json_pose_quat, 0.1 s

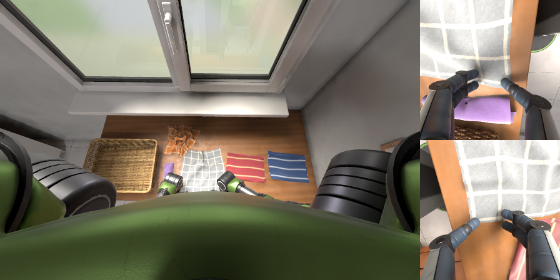R 151 -85 21, 18 0 -98, 98 3 18, 37, tips 0 -27 145, 12 28 147, -12 28 147. L 150 195 21, 18 1 -98, -97 18 -17, 38, tips 0 27 145, 12 -28 147, -12 -27 147. Base. Head 0 69. Camera 87 0 1054, 36 0 -93, 0 -100 0
{"right": {"position": [0.151, -0.085, 0.021], "rotation": [0.065, 0.692, 0.716, 0.063], "gripper": 0.037, "thumb": [0.000, -0.027, 0.145], "index": [0.012, 0.028, 0.147], "middle": [-0.012, 0.028, 0.147]}, "left": {"position": [0.150, 0.195, 0.021], "rotation": [0.070, -0.637, 0.765, -0.055], "gripper": 0.038, "thumb": [0.000, 0.027, 0.145], "index": [0.012, -0.028, 0.147], "middle": [-0.012, -0.027, 0.147]}, "base": [0.000, 0.000, 0.000], "head": [-0.001, 1.200]}

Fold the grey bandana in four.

{"right": {"position": [0.150, -0.086, 0.018], "rotation": [0.067, 0.692, 0.716, 0.064], "gripper": 0.051, "thumb": [0.000, -0.040, 0.147], "middle": [-0.012, 0.029, 0.147]}, "left": {"position": [0.148, 0.195, 0.017], "rotation": [0.071, -0.637, 0.765, -0.056], "gripper": 0.050, "thumb": [0.000, 0.040, 0.147], "middle": [-0.012, -0.028, 0.147]}}
